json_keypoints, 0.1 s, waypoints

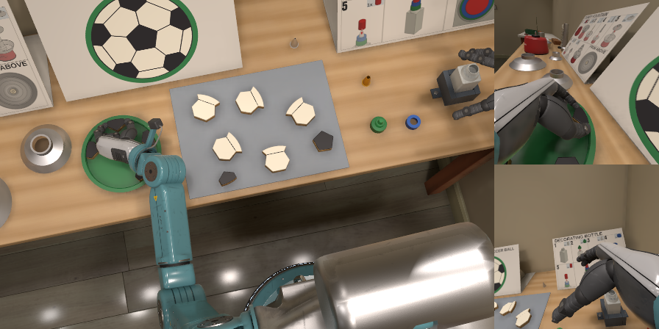R 437 -297 271, 36 72 -59, 92 -36 13, 96, tips 15 -12 123, 21 106 124, 4 106 125. L 589 392 27, 76 -4 -65, -4 -100 1, 21, tips 15 -21 125, 15 -71 125, 6 -44 66. Base. Camera 106 194 1352, 24 -5 -97, -22 -98 0
{"right": {"points": [393.4, -383.0, 341.9, 383.5, -275.9, 263.1, 490.6, -317.9, 278.2], "thumb": [15.0, -12.0, 123.1], "index": [21.2, 105.6, 124.3], "middle": [4.0, 106.3, 125.3]}, "left": {"points": [498.3, 396.3, 105.5, 588.4, 371.4, 27.5, 590.0, 412.4, 27.1], "thumb": [14.9, -21.3, 124.5], "index": [14.6, -71.1, 125.2], "middle": [6.5, -43.5, 66.3]}, "base": [0.0, 0.0, 0.000]}

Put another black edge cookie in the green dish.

{"left": {"points": [498.3, 396.4, 105.9, 588.7, 378.7, 27.9, 589.8, 405.1, 27.6], "thumb": [14.9, -23.3, 124.5], "index": [14.7, -69.1, 125.1], "middle": [6.4, -43.5, 66.2]}, "base": [0.0, -0.1, 0.000]}
